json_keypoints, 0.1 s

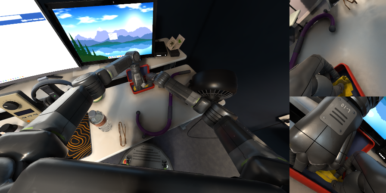R 593 26 22, 15 8 -99, 87 46 17, 0, tips 15 39 124, 16 55 124, 7 44 67, -10 43 57, -22 41 52. L 547 112 21, 17 9 -98, 87 46 19, 0, tips 15 -39 123, 16 -55 124, 6 -45 66, -10 -43 59, -22 -41 54. Base. Camera 107 7 584, 55 6 -83, 9 -100 -1
{"right": {"points": [575.5, 17.2, 139.9, 584.5, 21.8, 19.9, 601.9, 31.1, 23.2], "thumb": [15.2, 38.6, 123.5], "index": [16.5, 54.6, 124.4], "middle": [6.8, 43.6, 66.8], "ring": [-10.3, 42.5, 57.5], "little": [-22.3, 40.9, 52.3]}, "left": {"points": [527.2, 101.8, 139.3, 555.8, 116.8, 23.3, 538.5, 107.5, 19.5], "thumb": [15.0, -39.2, 122.9], "index": [16.4, -54.7, 124.1], "middle": [6.4, -44.8, 66.0], "ring": [-10.4, -42.9, 58.5], "little": [-22.1, -41.0, 53.8]}, "base": [0.0, 0.0, 0.000]}

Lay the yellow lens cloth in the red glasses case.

{"right": {"points": [577.4, 17.4, 139.6, 582.8, 20.1, 18.9, 607.5, 33.2, 23.7], "thumb": [15.2, 29.6, 124.5], "index": [15.5, 64.6, 125.4], "middle": [5.8, 43.2, 73.2], "ring": [-10.4, 40.1, 65.4], "little": [-21.1, 39.6, 56.2]}, "left": {"points": [528.4, 101.8, 138.9, 560.7, 118.9, 23.8, 535.9, 105.6, 18.4], "thumb": [15.0, -29.1, 124.9], "index": [15.4, -64.6, 126.1], "middle": [6.4, -43.8, 73.0], "ring": [-10.3, -41.1, 61.7], "little": [-22.1, -40.0, 56.8]}}
